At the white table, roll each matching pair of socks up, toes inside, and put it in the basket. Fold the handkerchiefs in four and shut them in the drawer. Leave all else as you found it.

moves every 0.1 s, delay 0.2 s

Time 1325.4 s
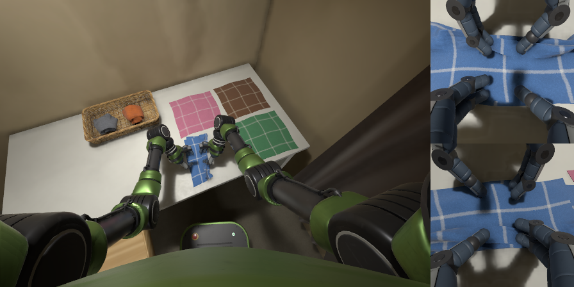C562 R488723354450586502481487597035t500474645i512526647m488526647e540640296 L470723350546587520519513403034t500526645i512474647m488474647e445648273 E497562

hold
Lt500503501
Lt500502501
Rt500504499i500496499m500496499 Lt500497499i500503499m500503499
R500504499502500500500t500510498i500491498m500492498 Lt500493498i500507498m500506498
R500504499503500500500t500515495i500487496m500488496 L500503499502500501500t500488497i500510498m500510498
Rt500514496i500489497m500489497 L500502499503500501500t500489497i500508498m500508498
R501502499503500500500t500510497i500491498m500489498 L500501499503500501500t500489497i500509498m500509498
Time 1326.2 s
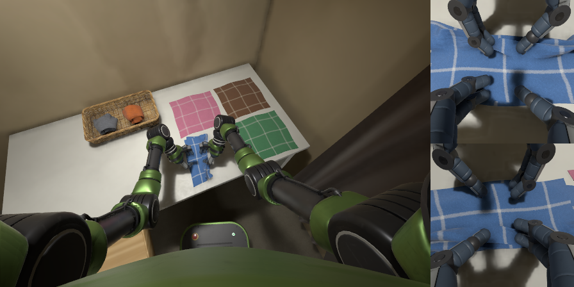C562 R488723354450586501481487597029t500476644i512523646m488523646e540640296 L470723350546587520519513403031t500525644i512477646m488476646e445648274 E497562

R501501497t500506499 L501501497503500500500t500491498i500508498m500510498
R501501496502500500500t500505499i500495499m500491499 L501501497503500500500t500493498i500507498m500509498
R501501496502500500500t500505499i500496500m500492499 L500500497503500501500t500497500i500504500m500506500
R501501497503500501500t500505499i500496500m500492499 L500500498503500501500t500497500i500504500m500506500
R501501498503500501500t500504499i500496500m500493499 L500500499503500501500t500499501i500502501m500503500
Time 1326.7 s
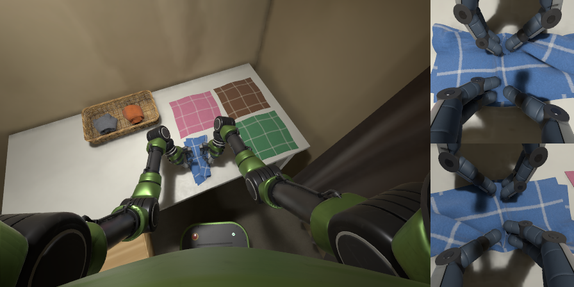C562 R487724354450586505481483597004t500491641i512510643m488514644e541641292 L470724350545586524518517403004t500509640i512489643m488487643e446649270 E497562

R501502498504500501500t500505499i500496499m500492498 L501501499503500501500t500496499i500504499m500506499
R501502498504500500500 L501501498503500501500t500495499i500505499m500506499
Rt500503499i500499500m500493498 Lt500497499i500503499m500505499
Rt500501500i500501501m500495499 L500501498501500500500t500500501i500501501m500504500
Rt500499501i500502502m500496500 Lt500503502i500499501m500501500
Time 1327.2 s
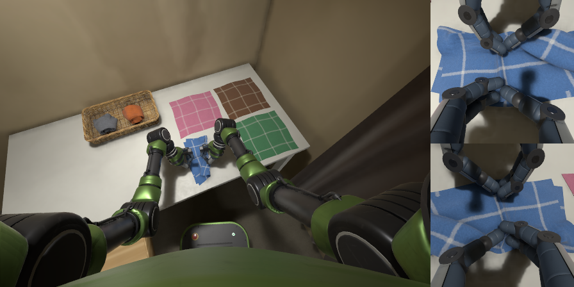C562 R488724354449585510481477596000t500494641i512505642m488511644e542643289 L470724350544586528518522404000t500505640i512494643m488491644e446650268 E497562

R501501498t500500501i500501501 Lt500502502
Rt500505498i500497499m500492498 Lt500500501i500501500m500502500
Lt500500501m500501501
Rt500506497i500496498m500491497 Lt500498500i500502500m500502500
Rt500507498i500496499m500490497 Lt500494497i500505498m500506498
Rt500507497 Lt500493497i500506498m500507498
Lt500493497i500506498m500508498
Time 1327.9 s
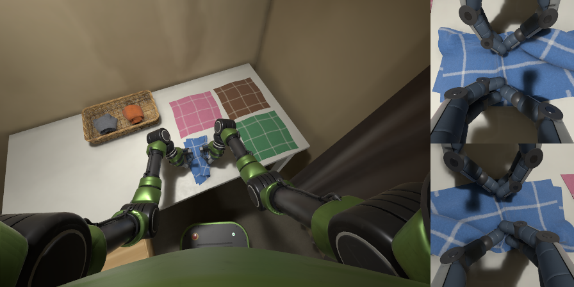C562 R488724354449585511481476595000t500494641i512504643m488511645e542643288 L470723350544585529518523404000t500506642i512494644m488493644e446650267 E497562

Rt500507497i500496499m500489497
Li500506498
Ri500496498 Lt500494497m500508497
Rt500508497i500496498m500489496 Li500507497
Lt500493497
Ri500496498
Rt500508496
Ri500495498
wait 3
Rm500488496 L501501498
R500500497 L501499498
R500498497500500501500 L501497498500500500500
R499494497 L502494499501500500500m500508497
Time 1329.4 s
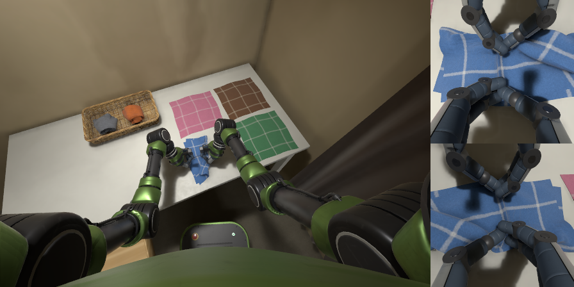C562 R488723354449585511481476595000t500495642i512503644m488510645e542643288 L470723350543585529518523404000t500502641i512496644m488494644e446650267 E497562

R499491498501500501500 L502490499502500500500t500495498i500505498m500506498
R499488499503500500500t500506498i500497499m500491497 L502487499503500500500t500500501i500501500m500502500
R500486499504500501500t500502500i500500501m500496498 L501486499504500500500t500498499i500503499m500503499
R500485498505500501500t500500501i500501501m500497499 L501485499505500501500t500504503i500499502m500499502
R500485498506501501500t500501500m500496498 L501486499506500501500t500501503i500501502m500501502
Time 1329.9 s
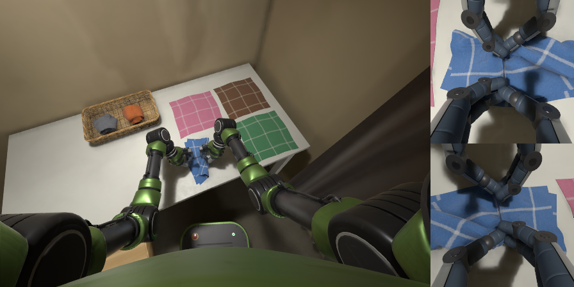C562 R487720353448585513481474595000t500495642i512503644m488507646e543644286 L471720350543585531518526405000t500504642i512496645m488495645e446650265 E497562

R500487499506500501500i500499500 L501487499506500501500t500505502i500497501m500498501
R501490499505500501500 L500489499505500501500t500496498i500504498m500504498
R501493499 L500493499t500494497i500506497m500506497
Lt500489495i500509496m500509496
Lt500490496i500509497m500509497
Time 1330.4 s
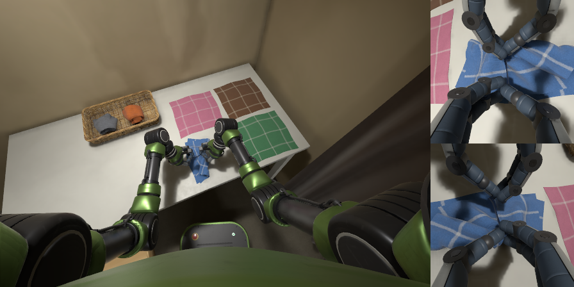C562 R487715353447583520482467593000t500494643i512504645m488507646e545647280 L471714350542582538518533407000t500505644i512495645m488496646e446651260 E497562

Lt500497499i500503499m500503499
Lt500500501i500501500m500501500
R500499499 L500499499
R500498499 L499499498i500501500
R501494499502500500500 L496498497501501498500
R501490499503500501500 L493497496503501497500
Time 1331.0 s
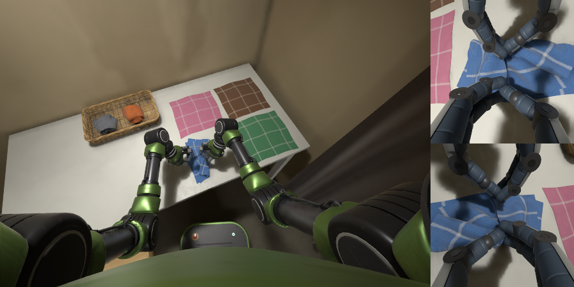C562 R487714353447582520482466592000t500494643i512504645m488507646e545647279 L471714350542582538518534408000t500505645i512496646m488496646e446651259 E497562

R501486498505500501500 L489496495504502495500t500500499i500500499m500500499
R501483498505500501500 L485495494505502494500t500502500i500499500m500498500
R501480498506500501500 L483495493505503493500t500509501i500491501m500491501
R501478499507500502500 L483495493505503493500t500504501i500496501m500496501
R502478499507500502500 L485496494506504493500t500510500i500490500m500490500
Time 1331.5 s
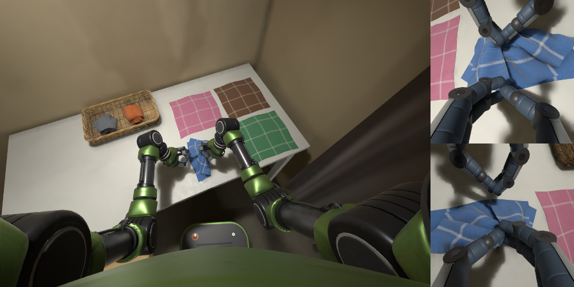C562 R487709353446581525483461590000t500494643i512504645m488507646e547648276 L466712348548577541518537409000t500506645i512495646m488495646e445652257 E497562

R502478500507500502500 L488497494506504493500t500502500i500498500m500498500
R503479499507500501500 L491499495506504493500t500508500i500492500m500492500
R502478499508500501500 L493500495506504493500t500503500i500497500m500497500
R502478499508500502500 L494500496506505493500t500507500i500493500m500493500
R502478499508500502500 L495500496506505493500t500502500i500497500m500498500
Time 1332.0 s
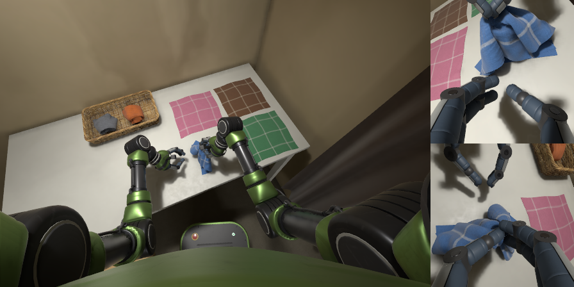C562 R488699354444576533484451585000t500494643i512504645m488507646e549650271 L461711346559567544517543411013t500516645i512486647m488486647e445652254 E497562

R503478500508500502500 L495500497506505493500t500506500i500494500m500494500
R503479499508500501500 L495501497506504493500t500502500i500497500m500497500
R503479500508500501500 L495501497507504493500t500506500i500494500m500494500
R502479499508500502500 L495501497507504493500t500504500
R502478499508500502500 L495501497506505493500
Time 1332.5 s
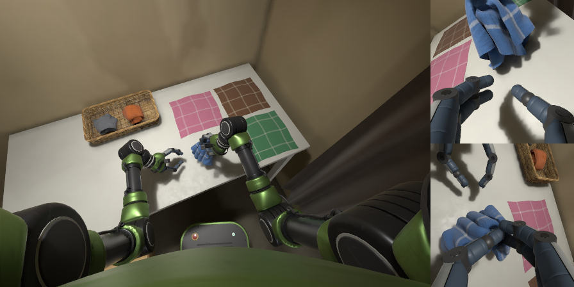C562 R489689354443570542485440579000t500494643i512504645m488507646e551651265 L458711345569556545516550415025t500522645i512479647m488480647e443652255 E497562

R502478499507500502500 L495501497506505494500t500502500i500498500m500497500
R502481500507500501500m500496499 L496501497505504494500t500504500i500496500m500496500
R502485500506500501500 L497500497504503495500
R501490499 L498500498503502497500
R501493499502500501500t500503499
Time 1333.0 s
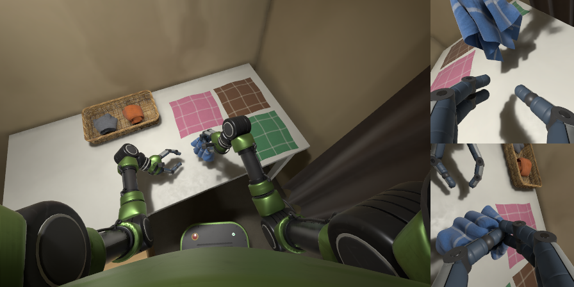C562 R490680354441564550486431571000t500494643i512504645m488507646e552652261 L456712344578544545515556419036t500527645i512474647m488474647e442651257 E497562

Rm500496498 L500500499501501499500
Ri500498499
hold
hold
hold
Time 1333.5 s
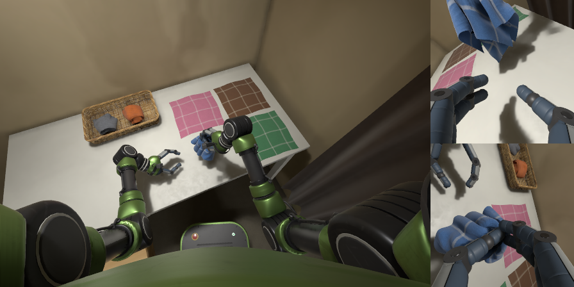C562 R490678354441562552487429570000t500495643i512504645m488507646e553652260 L456712344580541544515557420040t500529645i512472647m488473647e441651258 E497562

hold
hold
hold
hold
hold
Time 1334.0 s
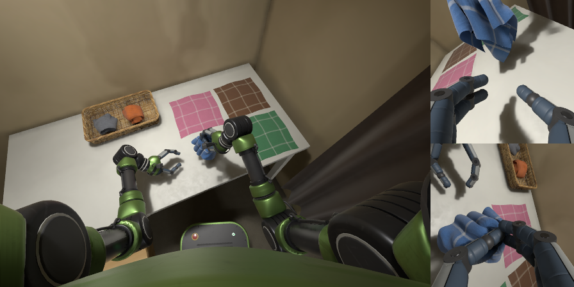C562 R490678354441562552487429570000t500495643i512504645m488507646e553652260 L456712344580541544515557420040t500529645i512472647m488473647e441651258 E497562

hold
hold
hold
hold
hold
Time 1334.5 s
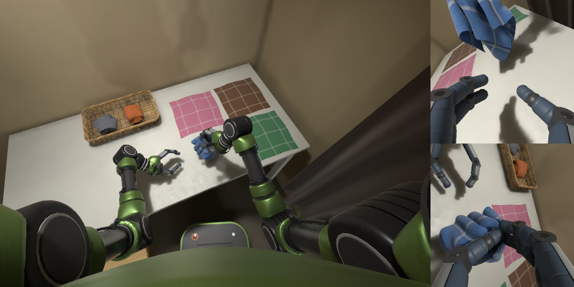C562 R490678354441562552487429570000t500495643i512504645m488507646e553652260 L456712344580541544515557420040t500529645i512472647m488473647e441651258 E497562

hold
hold
hold
hold
hold
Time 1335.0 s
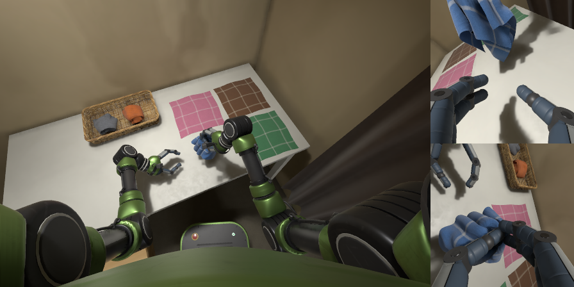C562 R490678354441562552487429570000t500495643i512504645m488507646e553652260 L456712344580541544515557420040t500529645i512472647m488473647e441651258 E497562

hold
hold
hold
hold
hold
hold
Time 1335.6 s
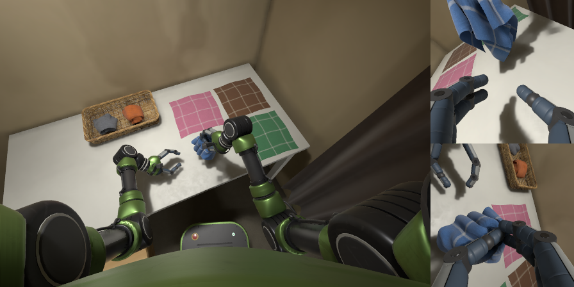C562 R490678354441562552487429570000t500495643i512504645m488507646e553652260 L456712344580541544515557420040t500529645i512472647m488473647e441651258 E497562

hold
hold
R500498499 L501498499500499499500
R500496499501500500500 L502498499499498498500
R500494499502500500500 L504497498498497496500
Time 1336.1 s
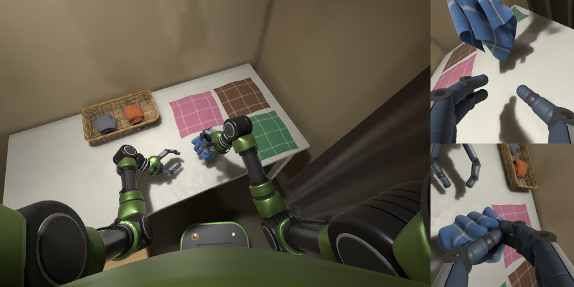C562 R490678354441562552487429570000t500495643i512504645m488507646e553652260 L456712344580541544515557420040t500529645i512472647m488473647e441651258 E497562

R501491498503500500500 L505496498497496494500
R501489498503500501500 L506495498497495492500
R501487499503500501500 L507494498496494490500
R501486499504500501500 L507494497496493490500
R501486499504500501500 L508494497496493490500
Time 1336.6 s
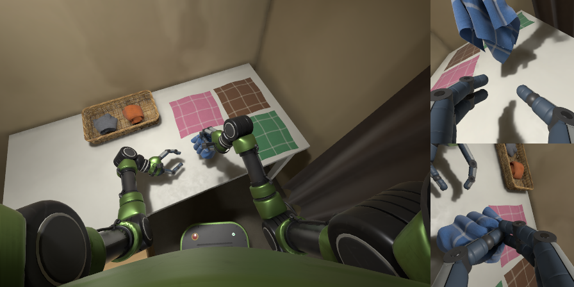C562 R490674354440560554487427567000t500495643i512504645m488507646e553652260 L458710344580536548525553419040t500529645i512472647m488473647e441651257 E497562

R500486498504500501500 L508494497496493490500
R500486499504500501500 L508493497496493490500
R500486499504500500500 L507493497496494489500
R501486499504500500500 L508494498496494489500
R501486499504500501500 L508494498496493490500
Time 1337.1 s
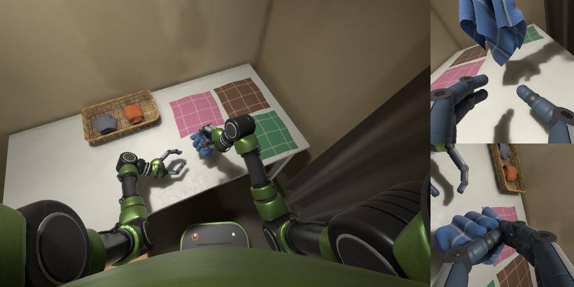C562 R490668354440556557488423563000t500495643i512504645m488507646e554652259 L461707343580527554541542419040t500529645i512472647m488473647e442652255 E497562

R501486499504500501500 L508494497496493490500
R501486499504500501500 L508494497496493490500
R500486499504500501500 L508494497496494490500
R500486499503500501500 L508493497496494490500
R500486499503500501500 L508494497496493490500
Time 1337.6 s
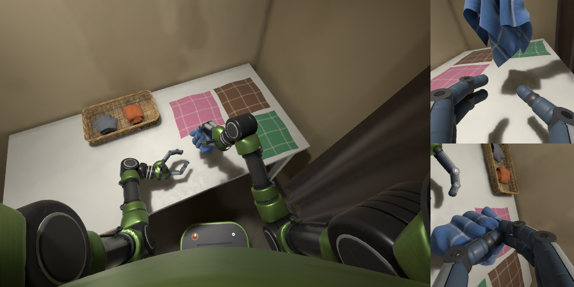C562 R490662354439552560489419558000t500495643i512504645m488507646e554652258 L464705342577518561555529422040t500529645i512472647m488472647e444652252 E497562

R501486499504500501500 L508494498497493489500
R501486499504500501500 L508494498497493489500
R501486498504500501500 L508494497496493490500
R501486498504500500500 L508494496496494490500
R500487498504500500500 L507494497496494491500
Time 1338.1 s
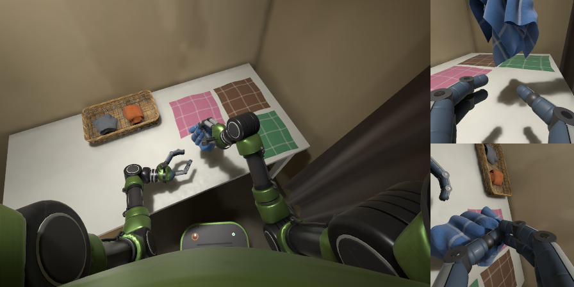C562 R490656354438547563490416554000t500495643i512504645m488507646e554652258 L468702342573509568567514427040t500529645i512472647m488472647e445652248 E497562

R500489499 L506495498497495492500
R500491499502500501500 L505495498498496493500
L503496499499497495500
R500496499 L502498499
hold
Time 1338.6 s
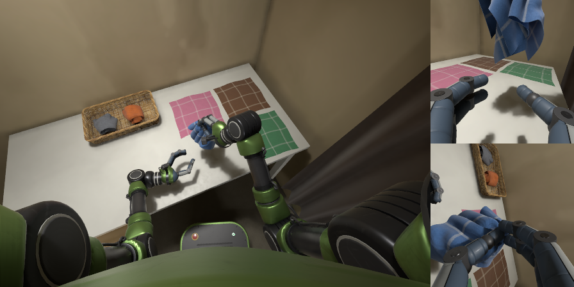C562 R490651354438544565490414550000t500495643i512504645m488507646e554652258 L470699341568504573573501432040t500529645i512472647m488472647e447652244 E497562

hold
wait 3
L501499499500498500500
L503499499500496500500
L506498500500493500500
L508497501500489500500
